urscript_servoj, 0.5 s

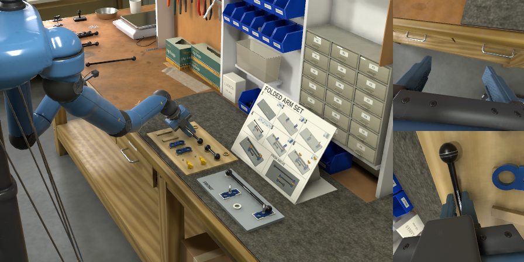R joints -31 39 49 -23 -60 133, 700 73 29, 58 -5 -81, -81 7 -58, 15. L joints 29 -12 132 0 -85 146, 419 402 101, 51 29 -81, 0 -94 -33, 94. Torso joints 807. Base. Camera -434 -1686 1192, 48 73 -48, 83 -55 0
servoj([-0.5463, 0.6858, 0.8540, -0.4003, -1.0526, 2.3135]) # right
rq_move(215) # right
servoj([0.5007, -0.2012, 2.3046, -0.0049, -1.4767, 2.5491]) # left
rq_move(0) # left
set_torso([0.807])
set_base([0.000, 0.000, 0.0000])

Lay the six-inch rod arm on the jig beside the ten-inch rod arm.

servoj([-0.5462, 0.6858, 0.8530, -0.4004, -1.0522, 2.3136]) # right
rq_move(255) # right
set_base([0.000, 0.000, 0.0001])
